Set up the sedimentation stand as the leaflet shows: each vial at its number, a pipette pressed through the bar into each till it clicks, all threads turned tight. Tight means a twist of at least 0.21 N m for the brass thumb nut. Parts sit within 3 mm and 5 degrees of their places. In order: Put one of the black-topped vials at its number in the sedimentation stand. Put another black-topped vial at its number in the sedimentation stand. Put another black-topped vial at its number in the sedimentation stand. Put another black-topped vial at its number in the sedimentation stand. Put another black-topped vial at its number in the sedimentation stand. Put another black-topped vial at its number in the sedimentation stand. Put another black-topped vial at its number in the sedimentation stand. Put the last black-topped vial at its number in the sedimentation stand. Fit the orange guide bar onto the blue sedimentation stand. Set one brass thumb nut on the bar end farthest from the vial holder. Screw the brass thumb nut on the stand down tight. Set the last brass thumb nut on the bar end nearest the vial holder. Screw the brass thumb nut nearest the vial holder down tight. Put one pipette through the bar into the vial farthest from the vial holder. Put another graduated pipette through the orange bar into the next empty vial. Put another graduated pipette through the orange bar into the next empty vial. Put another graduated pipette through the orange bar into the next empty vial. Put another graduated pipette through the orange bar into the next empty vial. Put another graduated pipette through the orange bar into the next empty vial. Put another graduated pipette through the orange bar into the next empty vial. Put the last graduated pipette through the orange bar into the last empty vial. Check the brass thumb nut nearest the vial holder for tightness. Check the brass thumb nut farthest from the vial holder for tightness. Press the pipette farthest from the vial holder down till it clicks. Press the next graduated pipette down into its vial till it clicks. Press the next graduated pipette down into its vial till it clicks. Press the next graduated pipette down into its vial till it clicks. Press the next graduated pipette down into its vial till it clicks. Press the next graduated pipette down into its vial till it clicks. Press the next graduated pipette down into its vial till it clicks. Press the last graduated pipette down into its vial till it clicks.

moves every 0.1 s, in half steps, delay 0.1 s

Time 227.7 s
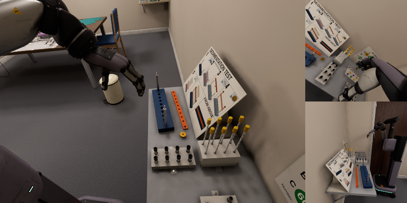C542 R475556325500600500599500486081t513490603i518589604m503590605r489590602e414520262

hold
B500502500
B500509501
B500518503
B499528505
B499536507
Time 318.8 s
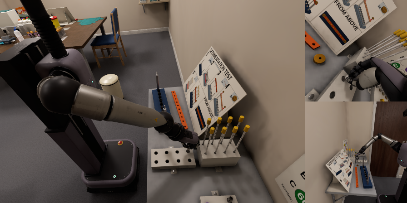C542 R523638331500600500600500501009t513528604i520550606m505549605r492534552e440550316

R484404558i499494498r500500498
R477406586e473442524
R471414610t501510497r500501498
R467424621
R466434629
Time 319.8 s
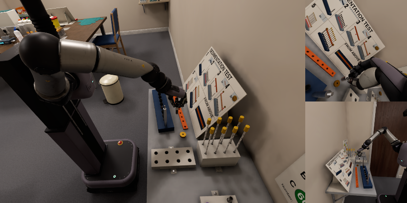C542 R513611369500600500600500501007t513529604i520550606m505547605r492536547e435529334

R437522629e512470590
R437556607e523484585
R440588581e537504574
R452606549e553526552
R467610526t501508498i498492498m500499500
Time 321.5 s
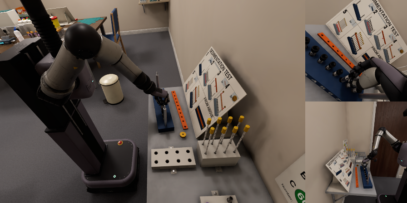C542 R499635392500600500600500501008t512528604i520550606m505548605r492536547e449534351

R501514504
R498514501
R494514500
R495512497
R493514498
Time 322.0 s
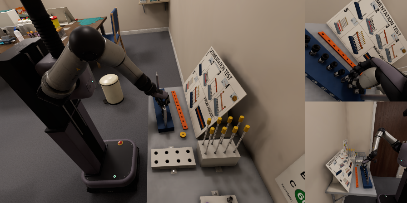C542 R499638392500600500600500501008t512528604i520550606m505548605r492536547e451536351

R496514498
R497516500
R497514500
R498514501
R498512501
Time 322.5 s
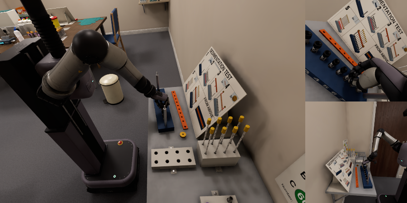C542 R499641392500600500600500501008t512528604i520550606m505548605r492536547e453538350

R498508501
hold
Rt502510497i498492497
Rt503511496i498491496
Rt503512496m500498499
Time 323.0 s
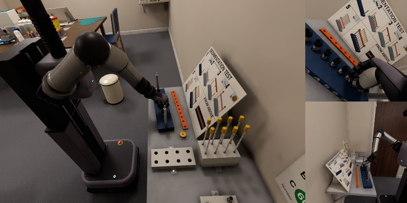C542 R499642392500600500600500501007t512529604i520550606m505547605r492536547e453539350

Rt503513496i498490496m500497499
Rt502508498i499493498m500498500
Rt500502500i500498500m500499500
Rt500499500i500501500m500501500
Rt500497500i499502500m500503500
Rt500496500i499504500m500504500
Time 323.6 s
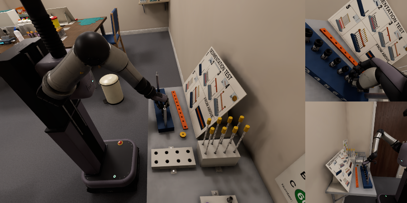C542 R498642392500600500600500501009t512528605i520551606m505548605r492536547e453539350

Rt500495500i500506500m500508500r500500501
Ri500505499m500507500r500499504
Rt500498500i500502499r500498505
Rr500498506
Rr500499505
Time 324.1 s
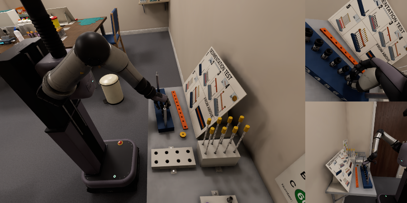C542 R498642392500600500600500501021t512523604i520557605m505556605r492535550e453539350

R498492501t501500500
R501474502
R510456505500498500500r500500501
R534446518500494500500
R557448530500492500500
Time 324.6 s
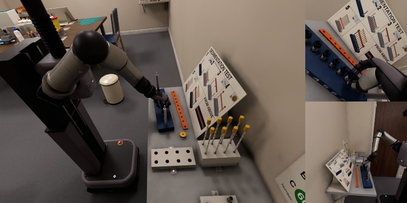C542 R499639392500600500600500501021t513522604i520556605m505557605r492534555e451536351

R567464538500492500500
R561478534500492500500
R539490524
hold
hold
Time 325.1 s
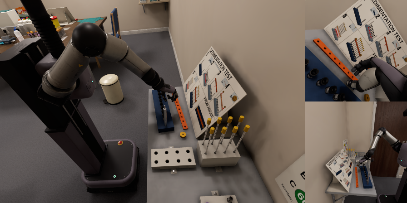C542 R509633397500600500600500506021t513522604i520556605m505557605r492534555e451535356

hold
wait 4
R499500498
hold
hold
hold
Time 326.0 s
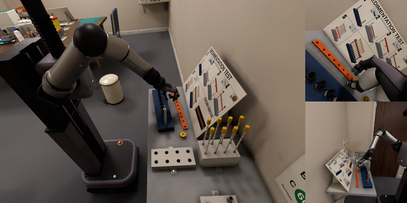C542 R510633397500600500600500506021t513522604i520556605m505557605r492534555e451536357

hold
Rt500498500i500502501m500498499
Rt500490501i499512502m500490492
Rt500479501i497523501m499484479
Rt500472499i495528498m500482464
Rt500476498i497522497m500490467
Rm501497480
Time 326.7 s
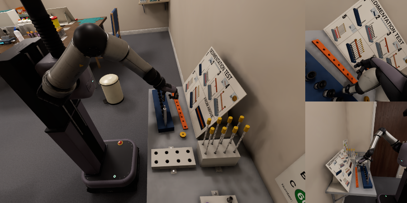C542 R510633397500600500600500506052t513496605i516585605m504536571r492534555e451536357

Ri497504498m501499494
Rt500498499m500500497
Rt500503501i497499500
Rt500508499i499492500
Rt500509498i499489497
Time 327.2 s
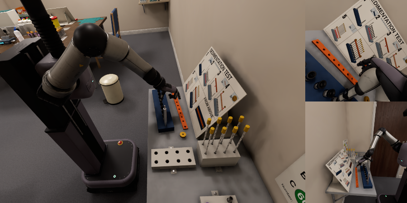C542 R510633397500600500600500506056t513493604i513587604m505537563r492534555e451536357

hold
Rt500505495i500495495
Rt500504501i500497501m500500499
Rt500500499i500500499
Rt500505494i500492491
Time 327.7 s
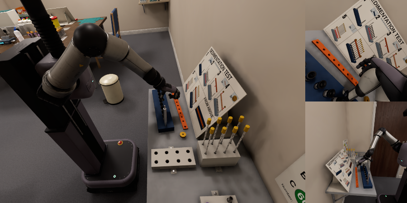C542 R510633397500600500600500506042t513502602i512576601m505537562r492534555e451536357

Rt501511489i501490490
Rt500511490i501491492
Rt499500500i500501501
Rt500500499i500499500
Rt500503498i500497499
R508506506t500501498i500501499
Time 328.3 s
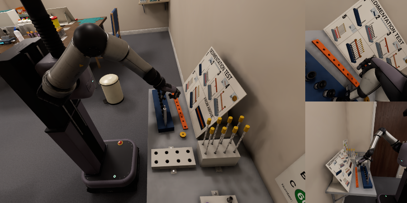C542 R510633397500600500600500506028t513511593i513566592m505537562r492534555e451536357

R522516513t500502498i500496499
R541536523500496500500t500501499i500498499
R559554531500494500500t500505498i501494498m500500499r500500499
R560570533500492500500t500504500i500498500m500500501r500500501
R550578528t500502500i500498500m501500500r500501500
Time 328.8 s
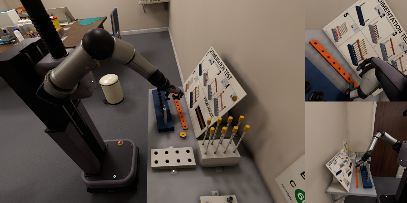C542 R516639400500600500600500508022t513515590i514562591m505537562r492534555e455540360

R533572519502494499500t500498500i500501501m500500501r500500501
R515560511t500499500i500499500
R505540506t500503499i500497499m500500499r500500499
R500522503t500501500i500501500m500500501r500500499
Rm500500501r500500499
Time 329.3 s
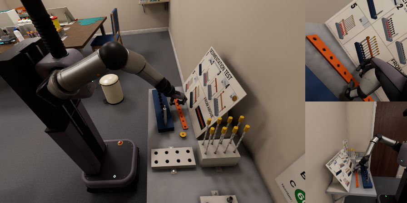C542 R522651403500600500599500511019t513517590i514560591m505537562r492534555e462553364

Rt501500501m500500501r500500501
hold
hold
R497508500
R497516500499502498500
R497526500
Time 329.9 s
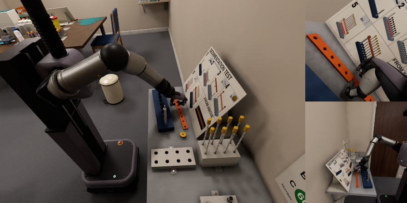C542 R522653403500600500599500511020t514517591i514562591m505537563r492534556e463554364

R498530501
R498530501
R498526501
R498518501
R498512501
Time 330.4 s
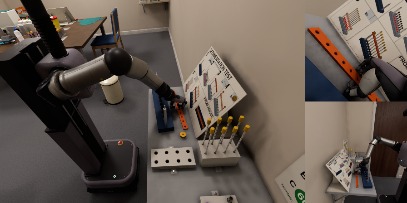C542 R522658403500600500599500510020t514517591i514562591m505537563r492534556e464557364

hold
hold
hold
Rt500505499i500496500
Ri500495500
hold
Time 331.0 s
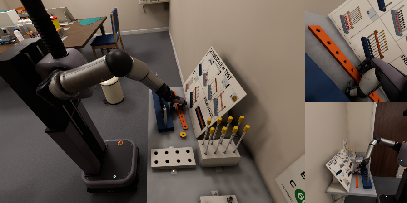C542 R522659403501600500599499510017t514519591i514561591m505537563r492534556e465559364

Ri500495500
Ri500495500
Rt500501500
Rt500499500i500499500m500500499
Rt500502499i500498499m500500498r500500498
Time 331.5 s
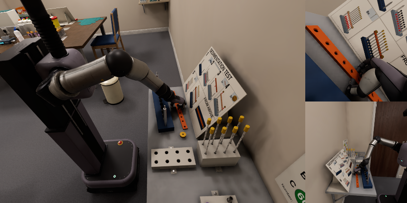C542 R522659403501600500599499510012t514521590i514556592m505537563r492534556e465559364

Rt501504499i501496498m500500497
R501494502r500500497
R504488502t501505499i501494498m500500497
R504480502m500500497r500500498
R501474502t500506498r500500498
R500464500m500500497r500500498
R498452501r500500498
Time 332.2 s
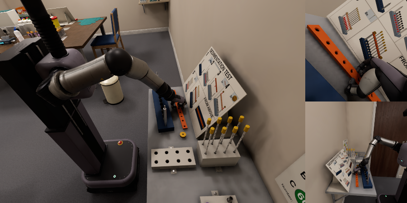C542 R522656403501600500599500510011t515523590i515555591m505537557r492534552e464556364

R497434500
R494416500m500500498r500500498
R486392499
R477372498
R469358498m500501498r500501498
